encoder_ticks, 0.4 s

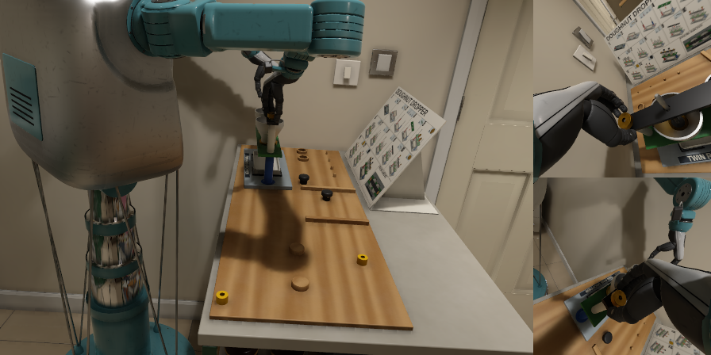R joints 106 66 -112 123 97 -42 -15, 389 -196 227, 0 -1 -100, 40 92 -1, 36, tips 15 21 125, 22 73 125, 4 72 125. L joints 88 14 -89 80 59 -62 47, 562 -16 227, -1 0 -100, -90 43 0, 37, tips 15 -21 124, 21 -73 125, 3 -73 125. Torso joints 419. Base. Camera -442 -932 532, 68 61 -41, 69 -72 7
3252,2801,769,3446,3157,1566,1876,36,15,21,125,22,73,125,4,72,125,3044,2209,1037,2963,2716,1345,2588,37,15,-21,124,21,-73,125,3,-73,125,419,0,0,2048

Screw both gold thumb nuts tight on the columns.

3161,2682,877,3234,3475,1299,1223,36,15,22,125,22,73,125,4,72,125,3053,2072,1021,2877,2602,1063,3059,36,15,-21,124,21,-72,125,4,-72,125,418,0,0,2048
